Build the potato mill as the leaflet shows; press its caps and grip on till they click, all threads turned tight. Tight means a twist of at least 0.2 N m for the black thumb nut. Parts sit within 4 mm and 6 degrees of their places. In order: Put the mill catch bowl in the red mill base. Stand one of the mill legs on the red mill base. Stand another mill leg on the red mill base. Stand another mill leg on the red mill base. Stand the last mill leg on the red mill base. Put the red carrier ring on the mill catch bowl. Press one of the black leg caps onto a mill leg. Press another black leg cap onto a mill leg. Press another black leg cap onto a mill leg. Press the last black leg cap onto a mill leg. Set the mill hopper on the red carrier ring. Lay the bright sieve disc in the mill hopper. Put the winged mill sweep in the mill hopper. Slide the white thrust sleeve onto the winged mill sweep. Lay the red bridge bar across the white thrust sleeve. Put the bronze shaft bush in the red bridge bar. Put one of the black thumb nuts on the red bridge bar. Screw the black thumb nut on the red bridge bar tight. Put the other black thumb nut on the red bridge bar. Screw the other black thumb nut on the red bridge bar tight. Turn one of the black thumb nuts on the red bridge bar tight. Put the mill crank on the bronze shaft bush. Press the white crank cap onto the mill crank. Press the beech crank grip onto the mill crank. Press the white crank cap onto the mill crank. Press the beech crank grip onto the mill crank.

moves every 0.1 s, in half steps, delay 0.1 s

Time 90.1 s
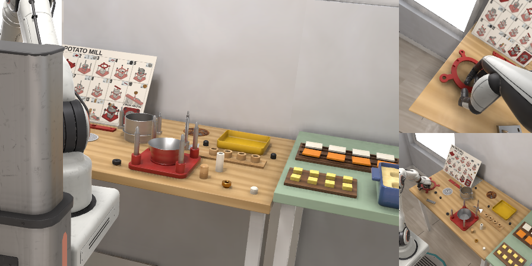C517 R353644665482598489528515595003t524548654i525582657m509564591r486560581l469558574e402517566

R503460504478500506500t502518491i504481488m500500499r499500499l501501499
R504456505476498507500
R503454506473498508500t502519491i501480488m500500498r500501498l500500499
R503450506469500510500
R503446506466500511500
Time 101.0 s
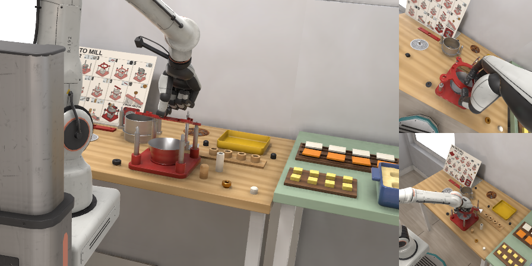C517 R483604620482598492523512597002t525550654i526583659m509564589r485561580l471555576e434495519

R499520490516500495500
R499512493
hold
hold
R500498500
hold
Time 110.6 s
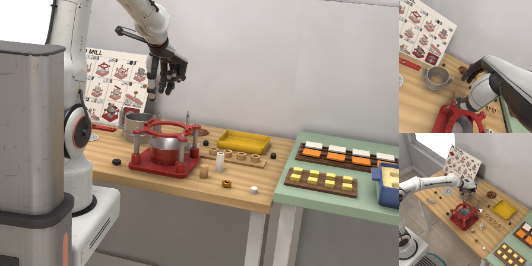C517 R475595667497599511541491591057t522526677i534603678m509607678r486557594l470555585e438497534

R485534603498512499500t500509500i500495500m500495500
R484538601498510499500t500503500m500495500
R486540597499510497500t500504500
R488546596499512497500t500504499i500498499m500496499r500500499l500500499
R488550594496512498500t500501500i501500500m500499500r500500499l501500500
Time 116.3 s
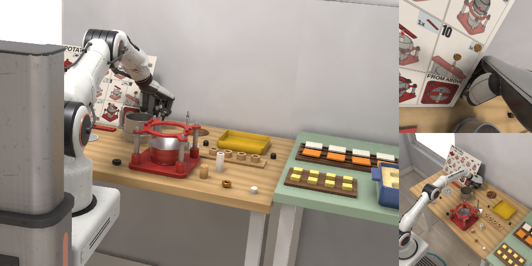C517 R467641728500600500563500578008t522550676i533579678m510580678r486557583l470558576e440553599

R500458496
R500430487
R502418471r500502498l500501499
R504416455501500498500
R507420438
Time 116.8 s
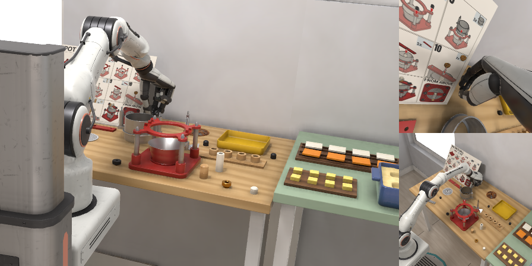C517 R467626724500600501563499578008t522550676i535579678m510580678r486559580l469559573e440544595

R507430424r500502499
R508440418
R511448410
R511454406
R511462401
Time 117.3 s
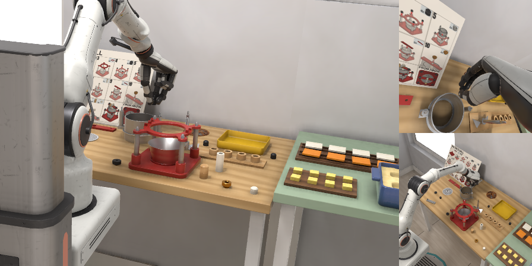C517 R469609703501600502563498578008t522550676i535579678m510580678r486561579l469559573e439519576

R509468400498500499500
R509476400
R509480400
R511488401
R511494401
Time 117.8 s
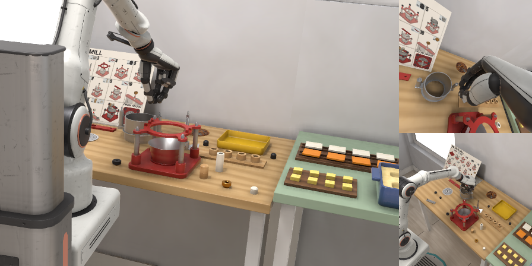C517 R472602677502600503563496578008t522550676i535579678m510580678r486561579l469559573e438503553

R511500410
R508508427497500501500
R505516446
R503520465
R502514483
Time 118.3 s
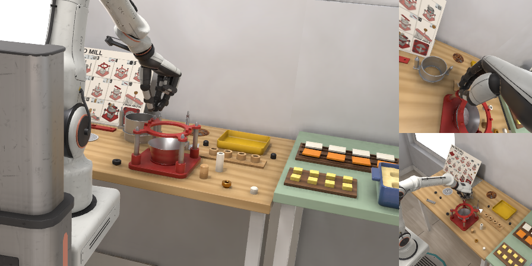C517 R474604657501600503563497578008t522550676i535579678m510580678r486561579l469559573e436497536

hold
R499500497
R499500497
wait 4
R501500498
R503504499501500498500
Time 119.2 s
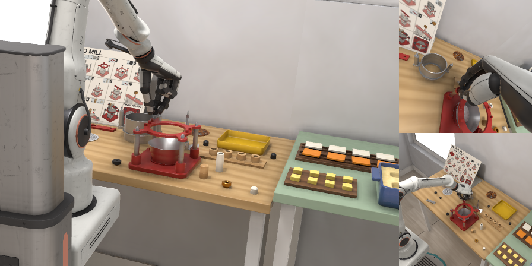C517 R474606656501600502563498578008t522550676i535579678m510580678r486561579l469559573e436497535

R503508499
R501510498
R501510498
R501510498
R499510497
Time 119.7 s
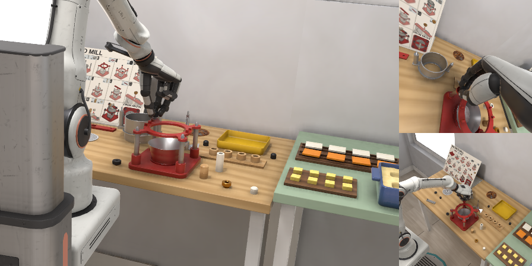C517 R474608656502600502563497578008t522550676i535579678m510580678r486561579l469559573e436498536

R499510497
R501510498
R501512498
R499516497
R499520497500500500500
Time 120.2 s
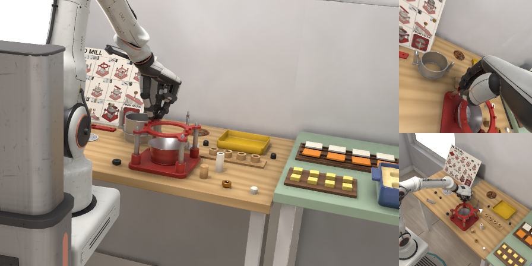C517 R474610656502600503563497578008t522550676i534579678m510580678r486561579l469559573e437498537

R500522496
hold
hold
hold
R500514496t501517494i498492497m499492496
R500508496t499500500i500499500m500499500
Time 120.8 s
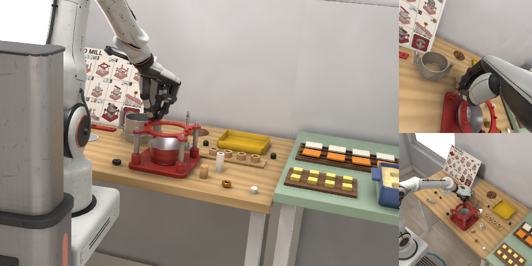C517 R474610656503600503563496578008t522550676i534578677m510580677r486561579l469559573e437498537

R502504496t500499500i500501500m500501500
R502500496t500499500i500502500m500501500
R501498498t500499500i500502500m500502500
Rt500498500i500503500m500503500
Rt500492500i500511500m500511500r500498505l501498503
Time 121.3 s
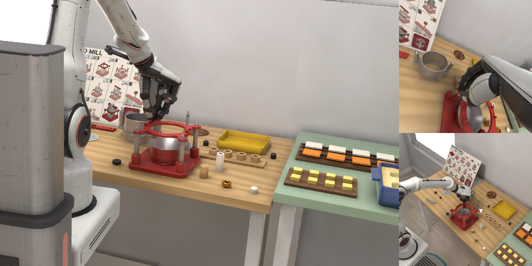C517 R474610656502600502563497578013t522547676i535581678m510582678r486561579l469559573e436498537

Rt500492500i499513500m500512500l500498504
Rt500496500i499508500m499507500r500496506l501497508
Rr500498507l500499505
Rr500499506
Rm500499500r500500506l501500502
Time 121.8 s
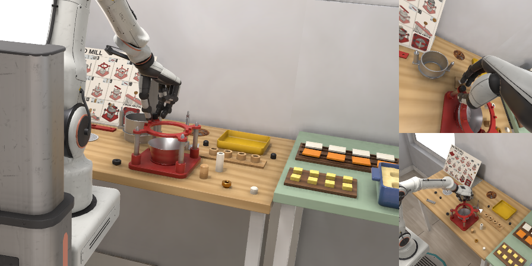C517 R474610656502600502563497578031t522540676i534593678m509593677r486557587l469556580e437498537

R501494498t500498500i500502500m500501500r500500503l501500502
R503470499r500500503l501500502
R509446505500498500500l500500502
R531440522500490500500
R559452542499484502500l500499502
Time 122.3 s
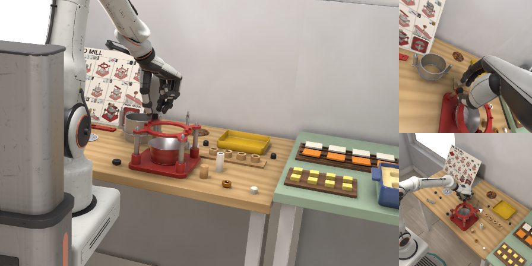C517 R475604657502600503562496578034t522539676i534594678m509594677r486557593l470556583e436497535

R579470555499482502500
R586484559500480500500
R588500560500480500500
R588514560500482500500
R585530558502482501500
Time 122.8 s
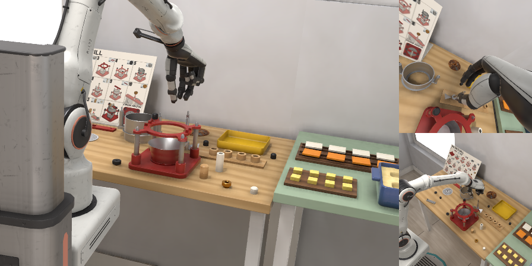C517 R494597671501600501548499588034t522539676i534594678m509594677r486557594l469555585e445502548

R579544555503480499500
R570564547503480499500
R559578539503482499500
R544588528503482499500
R531592519504482500500
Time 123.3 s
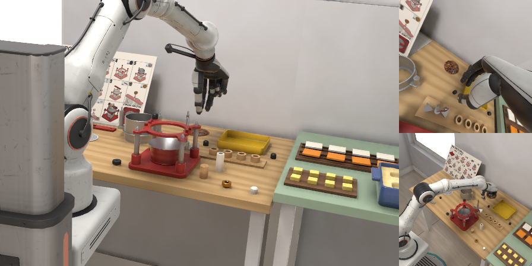C517 R514611686500600499530501595034t522539676i534594678m509594677r486557594l469555585e460517567

R519584511504486500500
R511572506503488499500
R504552502503490499500
R501534498503494499500
R499516497
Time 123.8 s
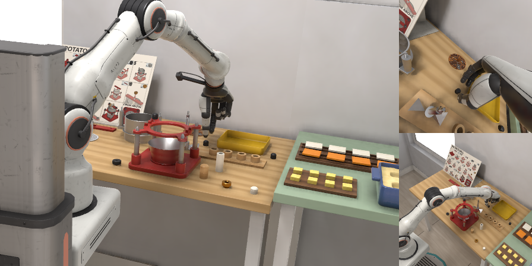C517 R519632689500600499516501599034t522539676i534594678m509594677r486557594l469555585e468528575

hold
R498500499500500500500
hold
hold
hold
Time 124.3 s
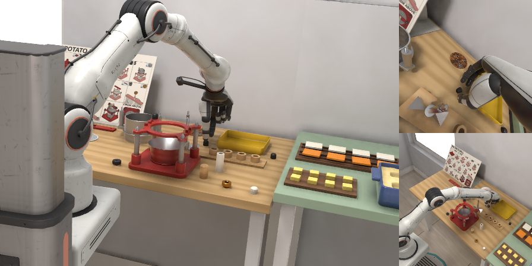C517 R519634689500600500515500599034t522539676i534594678m509594677r486557594l469555585e469529575

hold
hold
hold
R496498498
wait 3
R498506499
R498516499
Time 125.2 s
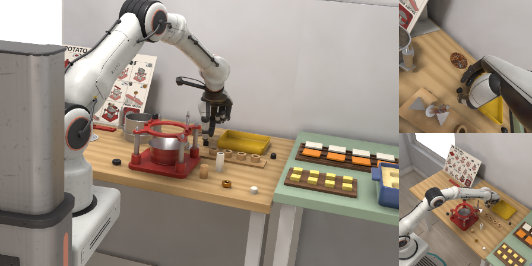C517 R519634689500600500515500599034t522539676i534594678m509594677r486557594l469555585e469529575

R496522498
R499522497
R499516497
R499514497
hold
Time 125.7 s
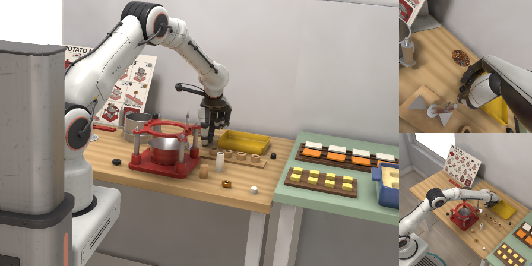C517 R519640689500600500515500599034t522539676i534594678m509594677r486557594l469555585e469531576

hold
hold
Rt500509498i499497499m500497499r500500498l501500498
Rt500504500i500496500m500496500r499500500l501500500
hold
Rt500500501i500498501m500497501r500500501l500500501
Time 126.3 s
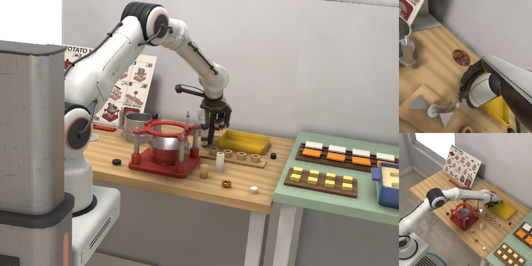C517 R519641689500600500515500599026t522544675i533592677m509591677r486557593l470555584e470532577

Rt500502501i500496501m500496501
Rt500503500i500496500m500496500
Rt500504500i500494500m500495500
Rt500505500i500494500m500495500
Ri500495500m500495500
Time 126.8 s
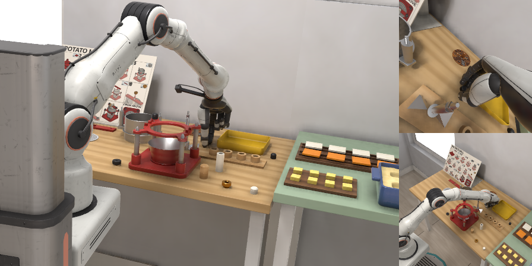C517 R519641689500600500515500599019t522546677i534586678m509586678r486557594l470555585e470532577

Rt500504500i500494500m500495500
Rt499499500i500494500m500500499
Rt500504499i499497499m500497499
R498500499t501518494i498493496m500492496r500501497l501501498
Rt503528490i497490495m499488494r500500496l501501496
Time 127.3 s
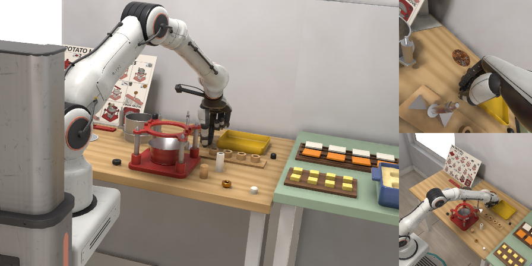C517 R519640689500600500515500599012t521547677i534579679m509582678r486557594l470555585e470532577

Rt503526491m499489495r500500496
Rt502524492i498489496r500500496l501501496
Rm500489495r500500496l501501497
Rr500500496l501501497
Rr500501496l500501497
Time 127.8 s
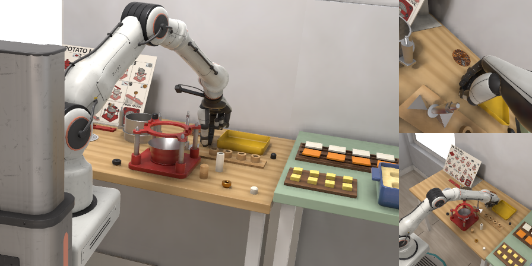C517 R519641690500600500515500599008t522551676i534580678m508581678r486557588l470557579e470532577

R499484493
R497458485r499501496l500501497
R492434468t502525491i497488496m499488495r499501496l500501497
R486420451502500501500t503526490i497487495m499487494l500501497
R483420436502500501500t503528490i497486495m499486494r500502498l500501498
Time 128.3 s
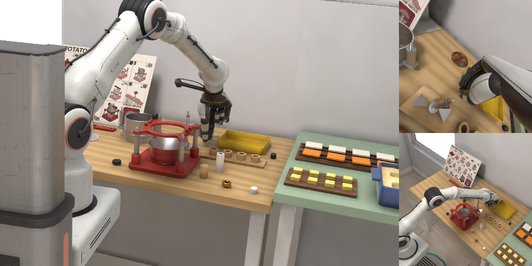C517 R518633686501600500515500599008t522551676i534580678m509581678r486558582l470559574e468526573

R482420429t503531488i496484494m499485493
R480422423t503532487i496483493m499484492r500502499
R481424419r499502499
R479430418499500502500
R478436415
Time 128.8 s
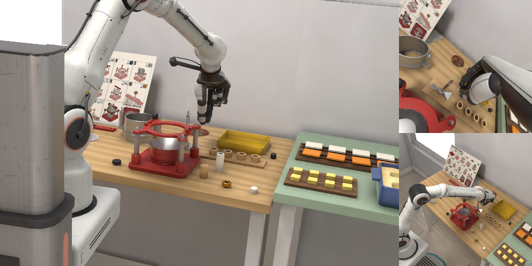C517 R514612667501600503516497599006t522553676i534579678m507581678r486561580l469560572e459508554

R481454419497498501500
R481474426497498501500
R485498444
R492516468
R496522486
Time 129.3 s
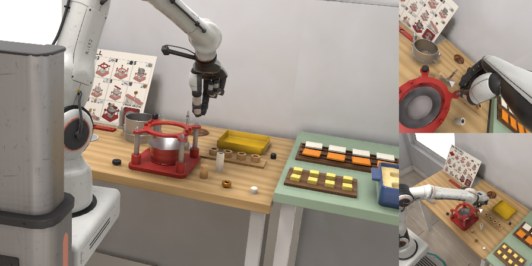C517 R509603648502600504515496599006t522553676i534579678m507581678r485561579l469560572e449500537

Rt502527489i496486494
Rt501520493i497489496m501488495r500501499
hold
hold
hold
